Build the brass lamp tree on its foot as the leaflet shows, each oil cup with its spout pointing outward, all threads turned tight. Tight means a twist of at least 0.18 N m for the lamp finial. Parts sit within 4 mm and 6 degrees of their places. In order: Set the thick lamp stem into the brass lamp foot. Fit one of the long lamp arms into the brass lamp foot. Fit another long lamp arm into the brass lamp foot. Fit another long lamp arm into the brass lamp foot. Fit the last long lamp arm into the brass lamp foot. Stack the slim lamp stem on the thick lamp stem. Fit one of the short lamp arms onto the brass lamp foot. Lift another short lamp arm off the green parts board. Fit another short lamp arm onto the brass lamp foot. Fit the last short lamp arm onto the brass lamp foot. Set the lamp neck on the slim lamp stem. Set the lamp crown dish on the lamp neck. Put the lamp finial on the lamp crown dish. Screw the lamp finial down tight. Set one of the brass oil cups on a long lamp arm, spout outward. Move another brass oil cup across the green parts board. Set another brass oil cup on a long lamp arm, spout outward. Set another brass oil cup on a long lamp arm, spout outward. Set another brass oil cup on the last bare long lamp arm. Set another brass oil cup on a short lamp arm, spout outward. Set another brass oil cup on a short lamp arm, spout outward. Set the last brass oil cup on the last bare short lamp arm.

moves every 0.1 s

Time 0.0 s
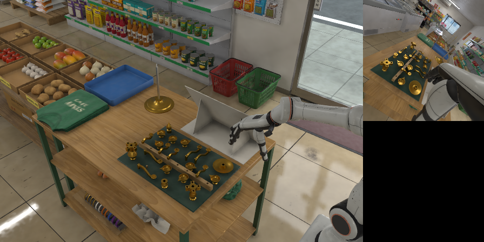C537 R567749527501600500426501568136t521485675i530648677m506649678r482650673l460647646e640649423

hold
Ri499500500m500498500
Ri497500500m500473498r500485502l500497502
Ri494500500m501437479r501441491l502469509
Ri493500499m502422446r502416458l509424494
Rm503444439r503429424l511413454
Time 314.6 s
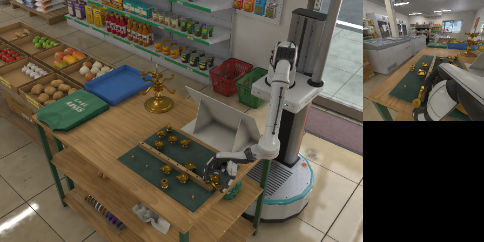C537 R530791518455580461425490565048t521518677i521612678m509564589r485561579l469560572e612683604

Rt500492500i500508500m500499506r500498505l501497503
Rt500489499i500513500m500498510l500498504
Rt500489499i500513500m500498511r500498510l501497508
Rm499500508r500499507l501499504
Rt500497500m499500506r500500505l502497505
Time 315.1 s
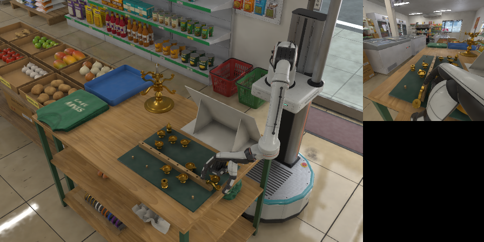C537 R530791518456580461425491565067t521506676i521626678m509562601r485558589l469556579e612683604

Ri500501500r500500503l501499504
Rr500500503
Rm500500501
R500494501r500499502l500501502
R500486501
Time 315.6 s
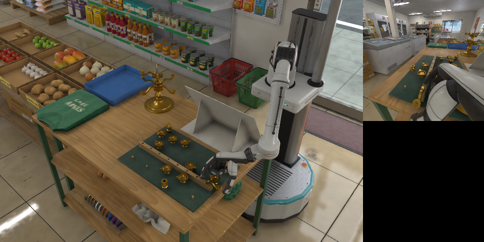C537 R530790518456580461425491565068t521505676i521627678m508562605r486558593l469555584e612683605

R500480502502496499500
R499481502504491497500
R497485501507486495500
R497488500510481493500
R498491500510480493500
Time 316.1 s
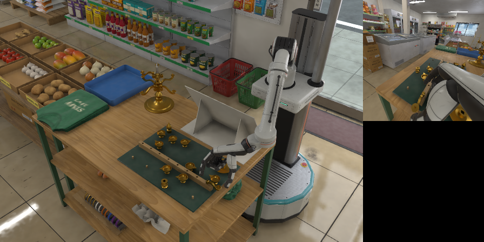C537 R530783518469587462413490548068t521505676i521627678m508562605r486557594l469556585e611672610

R498492500509481494500
R499493499508485496500
R499493500506489498500
R500495500503494499500
hold
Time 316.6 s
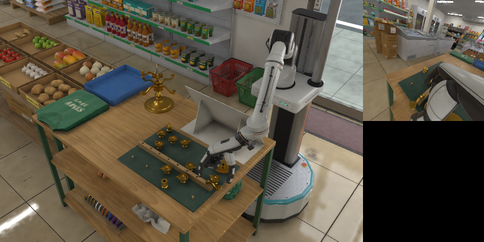C537 R530780518484594469403491523068t521505676i521627678m508562605r486557594l469556585e608668615

hold
hold
Ri501502500m500500501
Rt500496501i503507501m499501516
Rt500488501i508514501m498515545
Rt501485500i508513500m499555566
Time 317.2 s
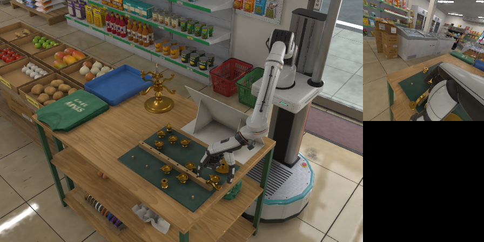C537 R530780517484594468403492523078t521499677i524635679m508563625r486557594l469556585e608667615

Rt501485498i509513498m501582553
Rm502571525
Rm502531503
Rm501512500
Rm500504500
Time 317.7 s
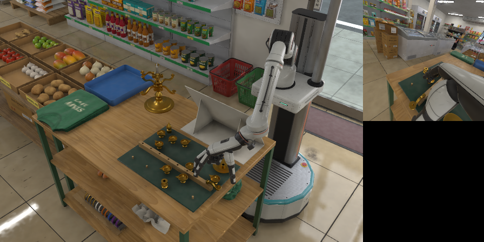C537 R530780517484594468403492523136t522485675i533648677m509645678r486557594l469556585e608667615

hold
hold
hold
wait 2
R500498501501498500500
R500497500502497499500t500507501i500493501m500498500
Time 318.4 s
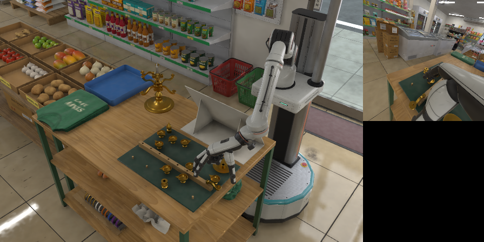C537 R530780517485594469403491522136t522485675i533648677m509649678r486557594l469556585e608667615

R500496500502496499500t500513501i500488501m500492500
R500496500503495499500t500515501i500485501m500488500
R500497500503494499500t500513500i500488500m500488500
R500497500504493499500t499512500i500488500m500488500
R500497500505492499500t499513500i500488500m500488500
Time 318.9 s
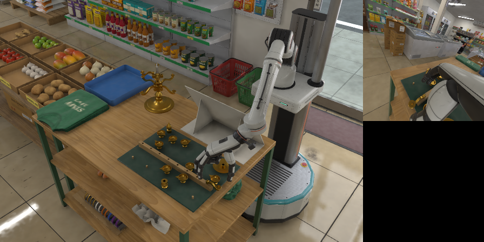C537 R531779517490596474401492510101t521506677i533626678m508632678r486557594l469556585e607667616

R500497499505491499500t500514500i500488500m500488500
R500497499505490499500t500512500i500488500m500488500
R500496499506490500500t500510500i500488500m500488500
R500495499506489500500t500509500i500488500m500488500
R500497500506489500500t500509500i500488500m501488500
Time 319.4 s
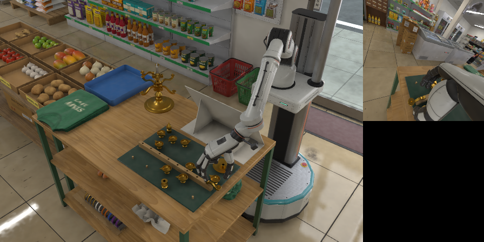C537 R531778516495599485401493490065t521524677i533607678m508612678r486557594l469556585e606666617

R499497500506490500500t500509500i500488500m501488500
R500496499506490500500t500509500i500488500m500488500
R501496499506489501500t500509500i500495500m500488500
R501497499506489502500t500510500i500495500m500489500
R501497499506490502500t500504500i500496500m500494500
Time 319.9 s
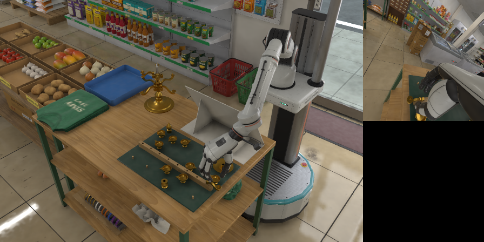C537 R531777516495600496405494469035t521538677i533594678m509594678r486557594l469556585e605667617

R501497499506490501500t500504500m500496500
R501497499505489501500t500501500i500499500
R501496499505489502500t501506499i500498499m500496499r500500498l501500498
R501496499505490503500t500501500i501500500m500499500r501500500l501500500
R502496499505490503500t500501500m500501500r500500501
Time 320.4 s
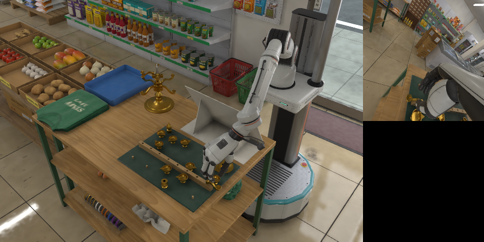C537 R532776515491599506413495450027t522542676i534591678m509590678r486557593l470556584e605667616

R502497499506489503500i500501500r500500501
R501497499505490503500m500501500
R501498500504491503500
R501498501504492503500
R501497500504493502500
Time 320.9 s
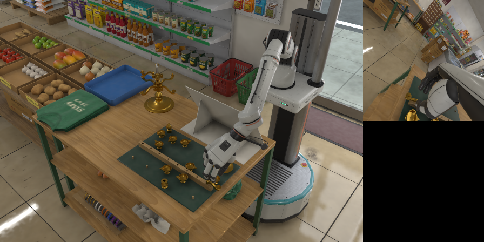C537 R532775515483598514424496435029t522541677i533591678m509592678r486557594l470556585e605668616

R501498500503493502500
R501499500502494502500
R501499500502495502500
R501500501502495502500
R500501502501496502500
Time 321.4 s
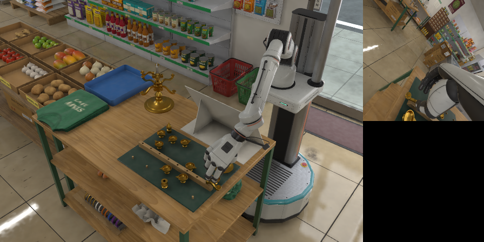C537 R532775514478596517431497427029t522541677i533591678m509592678r486557594l470556585e606668616

R499501502501497501500
R499502501501497501500
R499503502
R500503502
R499501502
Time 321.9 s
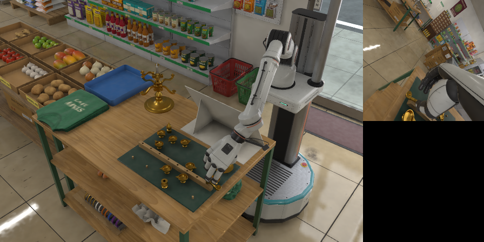C537 R532777514476596517434497425029t522541677i533591678m509592678r486557594l470556585e605668616

hold
hold
hold
R498508503t500504500i500496500m500496500
R496517506
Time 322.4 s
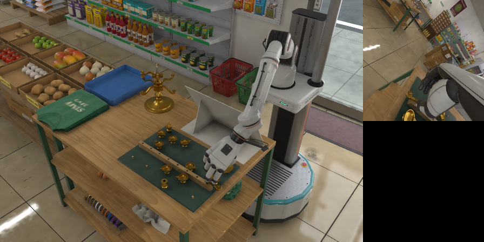C537 R531779515476596517434497425025t522543677i534589678m509590678r486557594l470556585e605669615

R494523507t500501500i500500501m500499500
R494522506t500506499i500499500m500497499r500500499l500500499
R495518505t500501500i500499500m500499500r500500501l500499500
R497512504t500505499i500497499m500497499r500500499l500500499
R498505502t500500501i500498500m500499500r500500501l500500501
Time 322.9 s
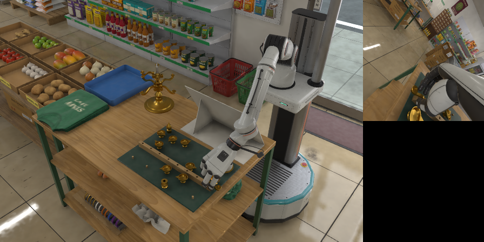C537 R529789517476596517434497425018t522548676i534587678m509587677r486557593l469555584e602673614

R499502502t500503500i500496500m500495500
Rt499503501
Rt500505500i500496500m500496500l501500500
Rt500504500i500496500m500495500
Rt500505500i500496500
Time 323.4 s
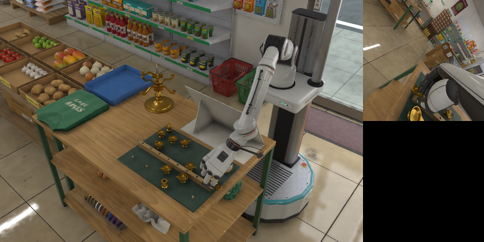C537 R528790517476596517434497425007t522552677i534581678m509580678r486557594l470556585e602673614

Rt500505500i500495500m500495500
Rt500500499i500495500m499500500
Rt500503499i500499500m500499500
Rt501513496i499496498m499494497r500500497l500500498
Rt502523492i498492496m500490495r500500496l501500496
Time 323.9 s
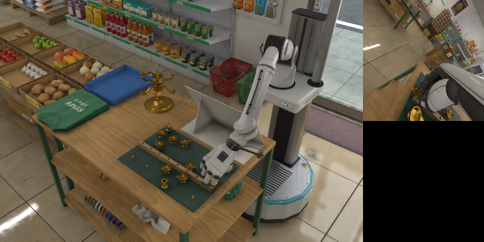C537 R528790517476596517434497425003t521554677i534579678m509579678r486557593l470556584e602673614

Rt503528489i497488495m499487493r500500496
R500498501t503527490r500500496l501501496
R500493501r500500496l501501496
R500487502r500500496
R500483502r500501496l500501497
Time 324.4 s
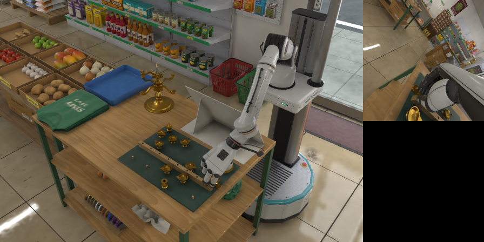C537 R528787517476596517434497425002t522555676i533579678m509579678r486557586l470557578e602672614

R500482502t502525490r500501496l500501497
R498476505
R494470511r499501496l500501497
R487469521499499500500
R482475531500498499500
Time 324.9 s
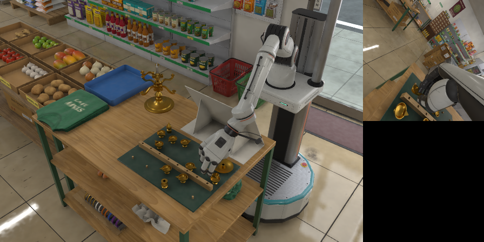C537 R524774523476596516435496424002t521555676i533579678m509579678r486558581l469558573e603664620

R475480541500497499500r500502498l500501499
R471482548500495500500
R468482553500494500500
R470482551500493499500r499502499
R474485545500493499500
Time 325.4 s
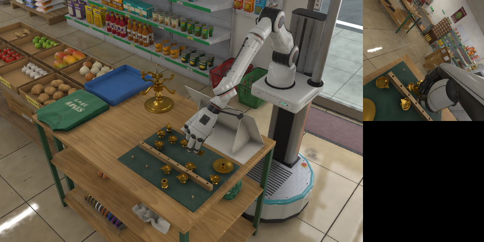C537 R509764549474596513444496418002t521555676i533579678m509579678r486561579l469559573e599651637

R478487538500494499500
R480489532500495499500
R481489531500496499500
R482489531500496500500
R484489531501495500500
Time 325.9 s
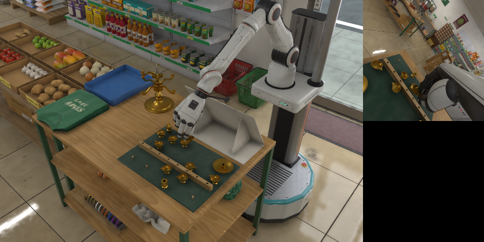C537 R499759566474596510452496413002t521555676i533579678m509579678r485561579l469559573e597645648

R483489532501495499500
R481488536500494499500
R481488538500494499500
R480486543500493500500
R479485550500492500500
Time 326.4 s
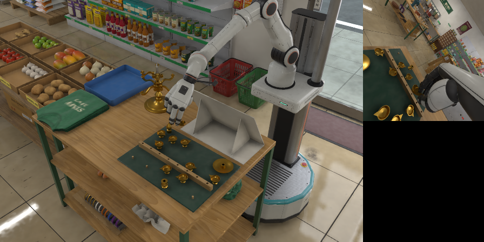C537 R488752587473596507463496407002t521555676i533579678m509579678r485561579l469559573e595643658

R479484557500492499500
R479483559500492499500
R482484559500491499500
R484485561501491499500
R487485561501492499500
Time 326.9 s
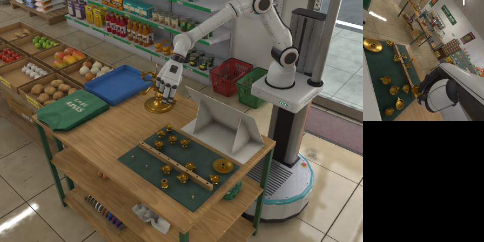C537 R478744618473596502478496402002t521555676i533579678m509579678r485561579l469559573e592641671

R490486561501492499500
R492487561501491499500
R495488561501491498500
R498488563501492498500
R500489562502492498500
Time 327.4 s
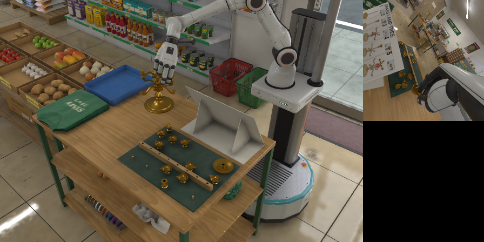C537 R475736651473596497494495400002t521555676i533579678m509579678r485561579l469559573e588642683

R500489562502492499500
R500489563502493499500
R501490561502494498500
R501491559502496498500
R502499550501497498500
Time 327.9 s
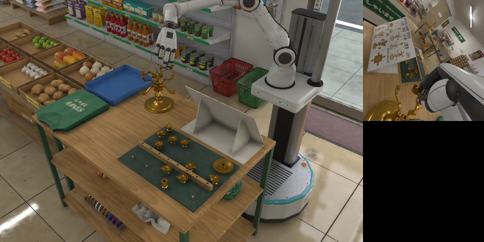C537 R475731683474596494506496400002t521555676i533579678m509579678r485561579l469559572e584646695

R502509540
R501518528502499498500
R501521513
R502518504
R502509500t501524491i498487495
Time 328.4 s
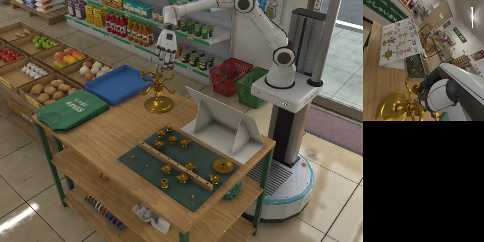C537 R475740694476597494507496400002t521555676i533579678m509579678r485561579l469559573e580651700

hold
hold
hold
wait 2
R503499499
hold
